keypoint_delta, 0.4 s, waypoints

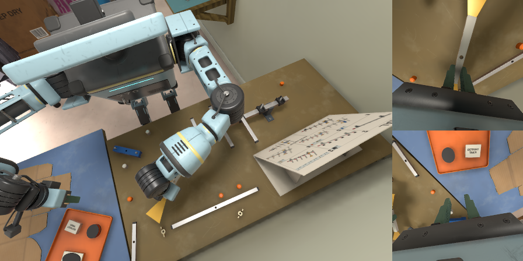R -480 594 33, -1 100 0, -100 -1 8, 32. L -164 688 72, 0 100 -1, 87 0 -50, 14. Base. Camera 779, -8 91 41, 100 9 0

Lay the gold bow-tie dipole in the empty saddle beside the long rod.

R579544448493501480505501520 L613425551487501508511500494 B500500500
